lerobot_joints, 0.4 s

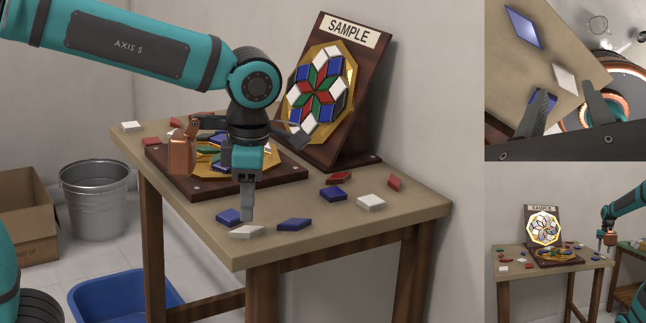R joints 16 -19 128 1 71 -164, 433 -106 55, 0 1 -100, -53 -85 -1, 43. Camera -67 -995 579, 44 80 -40, 88 -48 1
{"j1.pos": 16.2, "j2.pos": -18.6, "j3.pos": 127.9, "j4.pos": 0.6, "j5.pos": 70.6, "j6.pos": -164.2, "grip.pos": 39}

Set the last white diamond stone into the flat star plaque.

{"j1.pos": 16.4, "j2.pos": -18.2, "j3.pos": 128.9, "j4.pos": 0.3, "j5.pos": 69.3, "j6.pos": -164.4, "grip.pos": 28}
